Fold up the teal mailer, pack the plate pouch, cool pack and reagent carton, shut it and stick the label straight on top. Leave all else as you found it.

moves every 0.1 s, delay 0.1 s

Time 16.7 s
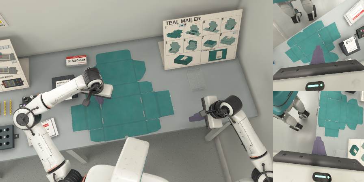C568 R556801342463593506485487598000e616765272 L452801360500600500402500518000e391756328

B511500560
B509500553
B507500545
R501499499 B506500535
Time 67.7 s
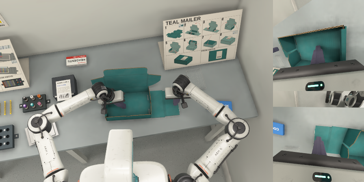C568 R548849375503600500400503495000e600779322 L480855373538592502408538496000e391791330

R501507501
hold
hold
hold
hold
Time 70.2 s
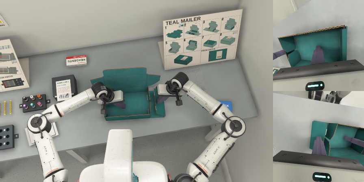C568 R528846377473596498404473492000e598781324 L479855373538593502408538496000e391790330

R558499504500500494500
R548513503500500494500
R523525502500500501500
R500528501499500509500
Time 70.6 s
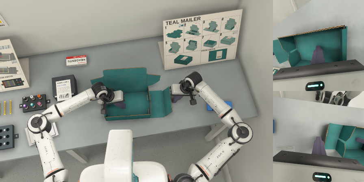C568 R547849379479598499403479492000e604781318 L479855373538593502407538496000e391791330

R481518500499500512500
R471506499499500511500
R475500499500500507500
R485499499
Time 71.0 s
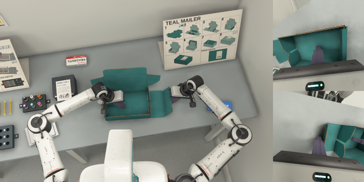C568 R539855378463593497407463493000e605787318 L479855373538593502407538496000e391791330

R492495500
R494490500500500500515
R495485500500500501500
R497482500499500503534
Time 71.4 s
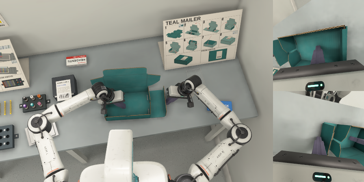C568 R536852378463593498407463493000e604786318 L479855373537593502407538496000e391791330

R499481501499500504500
R499481501500500505500
R498489501e502494497
Re500497500
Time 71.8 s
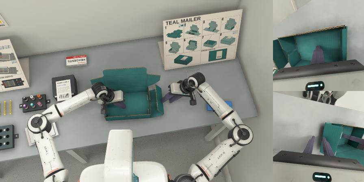C568 R536844378458591497410458493034e605784317 L479855373538593502407538496000e391791330

hold
R500500500
hold
hold
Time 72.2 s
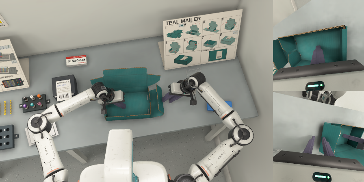C568 R536844378458591497410458493034e605784317 L479855373538593502407538496000e391791330

hold
R488494500499500506506
R477489500499500512520
R476490499499500515500
R479494500499500516500
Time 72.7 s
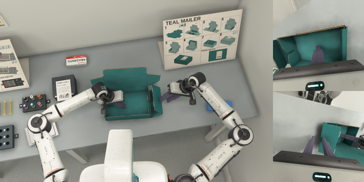C568 R530840377448585496415448494034e605786317 L479855373538593502407538496000e391791330

R476498499499500516500
R472499499499500515500
R473499498499500512496e498506503
R477498499499500507500
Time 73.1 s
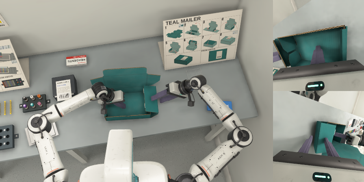C568 R520839377432573495427432494054e606790316 L479855373538593502407538496000e391791330

R487498500
R495500500
hold
hold
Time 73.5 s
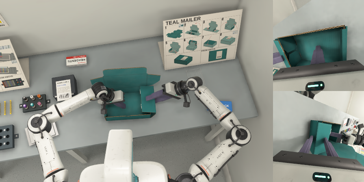C568 R514838376427569495432427495050e605790318 L479855373538593502407538496000e391791330

hold
hold
R492497500500500497496
R485494499501500492500
R487499498504500484500
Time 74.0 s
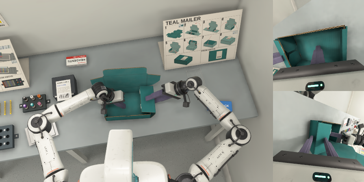C568 R513838376429570495430429495050e604790319 L479855373537593502407538496000e391791330

R493507498507500478500
R497512497510501475500
R498514496512502474500
R499516495514504474500
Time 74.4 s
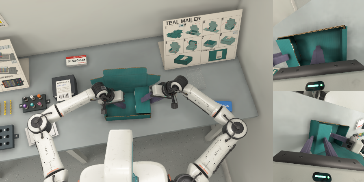C568 R509839375453588504412453490046e598781324 L479855373538593502407538496000e391791330

R499518495516505475500
R501520495516505480500e475481514
R502522496515505486500
R504521496514503492500
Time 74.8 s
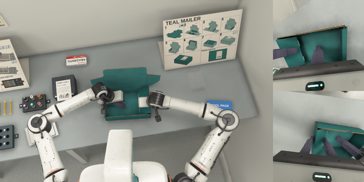C568 R509847373490594532401493490046e585771332 L479855373538593502407538496000e391791330

R506517497512502496478
R509509499507501496500
R510503501502500494463
R509500502
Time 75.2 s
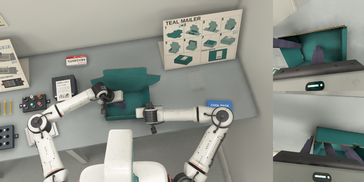C568 R512853371499589546400503492029e584772333 L480855373538592502408538496000e391791330

R502499501 L500505499
L501493499
R500500501 L503478500
R501500501500501497497 L517463505500499500500
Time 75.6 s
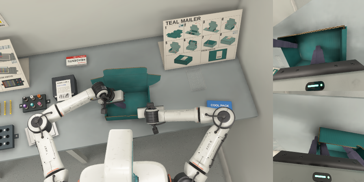C568 R513852372499589546400503492012e586772332 L480854373537593502407538496000e392790330

R501501500 L533458511500498501500
R501501501500500498500 L544461514500498505500
L548468515499498510500
R501501500 L547483513499499512500
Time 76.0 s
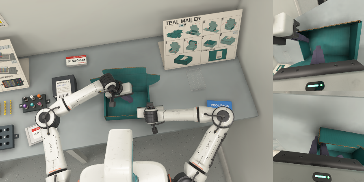C568 R513852372500589546400504492010e585771332 L492837377535594502406535494000e406781335

L544498510500499512500
L535507507501500509500
L518514504501500505500
L504519502
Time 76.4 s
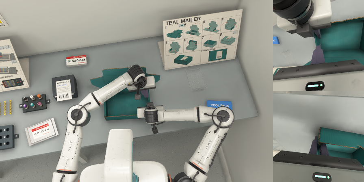C568 R513852372500589546400504492010e585771332 L511834381518598501402518493000e439776335

L499522502
L498526502
L499526502
hold
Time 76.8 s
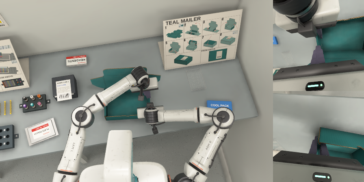C568 R513853372500589546400504492011e585772332 L512837381518598502402518492000e440777335

L500523502
hold
R500499501500500498516 L500517502
L500501502
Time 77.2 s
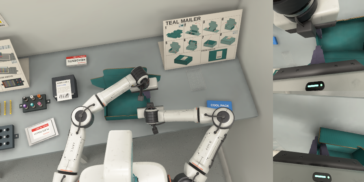C568 R513853372500589546400504492010e585772332 L512837381518598501402518492000e440778335

L493486502
R500498500 L477475500
R500495500 L460476494500500503500
R499488500 L449486484499500512500e468480499
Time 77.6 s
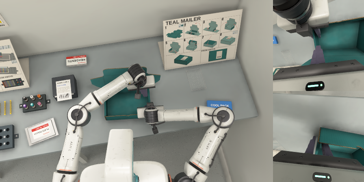C568 R513852372501589546400505492026e585771332 L502829381515599501402515492000e432773335

R499479501497501499500 L445494477498496516514
R499468504490501499500 L443497477497486508500
R497461507484501499500 L440500480496478499528
R496461507481501499500 L439502482496475496500
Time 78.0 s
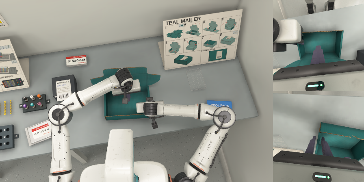C568 R513841373502593537400505493026e584767331 L481827372503600500402503479003e419768334

R507470504483505500509 L441502481496474496527
R531484501489516503500 L441501481496474495500e436503474
R552496500494525505518e535504479 L441500482496474495514e439503468
R560500500496528506500e541507473 L441500481496474496500
